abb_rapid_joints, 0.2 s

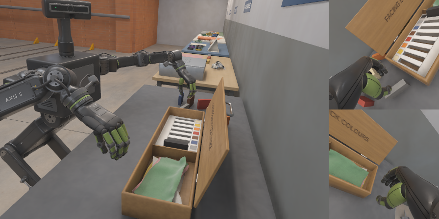R joints 75 79 -50 112 73 -75 31, 484 -384 1010, 16 0 -99, 99 0 16, 37, tips 15 21 124, 21 73 126, 4 73 125, -13 73 122, -28 75 110. L joints 85 73 -71 102 84 -67 11, 506 348 943, 1 0 -100, -95 32 -1, 34, tips 15 -22 124, 24 -72 125, 6 -72 125, -10 -40 66, -22 -39 59. Torso joints 312. Base. Camera 759 -832 1357, -27 88 -39, 94 33 7
T_ROB_R: MoveAbsJ [74.5,79.2,-49.5,112.0,72.5,-74.7,31.4], vmax, fine, tool0;
T_ROB_R: g_MoveTo 37.1;
T_ROB_R: Set_thumb [14.7,20.8,124.5];
T_ROB_R: Set_index [20.9,73.0,125.7];
T_ROB_R: Set_middle [4.4,72.7,125.2];
T_ROB_R: Set_ring [-12.5,73.3,121.5];
T_ROB_R: Set_little [-27.8,75.3,109.5];
T_ROB_L: MoveAbsJ [85.0,73.0,-71.3,102.4,84.3,-66.9,11.1], vmax, fine, tool0;
T_ROB_L: g_MoveTo 34.4;
T_ROB_L: Set_thumb [14.6,-22.1,124.4];
T_ROB_L: Set_index [23.6,-71.6,125.0];
T_ROB_L: Set_middle [6.2,-71.5,125.4];
T_ROB_L: Set_ring [-9.6,-40.1,65.8];
T_ROB_L: Set_little [-21.6,-38.8,59.3];
Set_torso [311.6];
Set_base [0.0,0.0,0.0];

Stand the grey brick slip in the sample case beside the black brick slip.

T_ROB_R: g_MoveTo 36.9;
T_ROB_R: Set_thumb [14.9,20.9,124.5];
T_ROB_R: Set_index [20.8,73.1,125.6];
T_ROB_R: Set_middle [4.4,72.7,125.1];
T_ROB_R: Set_little [-27.0,74.8,109.5];
T_ROB_L: MoveAbsJ [84.6,75.0,-71.0,102.3,82.7,-67.0,13.6], vmax, fine, tool0;
T_ROB_L: g_MoveTo 34.7;
T_ROB_L: Set_thumb [14.7,-21.9,124.4];
T_ROB_L: Set_index [23.6,-71.1,125.0];
T_ROB_L: Set_middle [6.2,-71.0,125.4];
T_ROB_L: Set_ring [-9.7,-40.0,66.2];
T_ROB_L: Set_little [-21.2,-38.7,59.1];
Set_base [0.1,-0.1,0.0];
